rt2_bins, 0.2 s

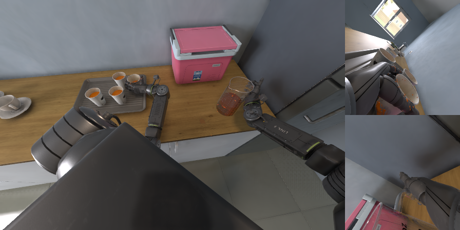R 692 19 139, 50 85 13, 86 -48 -17, 0, tips 54 80 67, 19 68 89, 4 70 93, -11 66 89, -26 58 77. L 400 539 85, 37 93 -4, 93 -37 1, 81, tips 13 11 103, 18 -89 104, 3 -90 105, -10 -90 102, -23 -88 86. Camera 110 42 540, 43 32 -84, 60 -80 0

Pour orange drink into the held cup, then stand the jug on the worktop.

0 128 126 128 129 129 127 255 128 128 128 128 128 128 128 128 128 128 128 128 128 128 128 127 127 127 128 128 128 0 128 128 128 128 128 128 128 128 128 128 128 128 128 128 128
